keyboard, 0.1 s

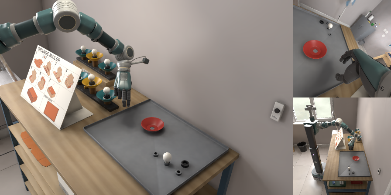R -72 664 1064, -1 100 0, 3 0 -100, 44, tips 15 17 124, 24 76 125, 6 76 125, -10 40 66, -21 39 59. Base. Camera 787, 2 52 86, 100 -3 0

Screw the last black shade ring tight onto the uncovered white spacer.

> d8 f5 s8 q3 x1
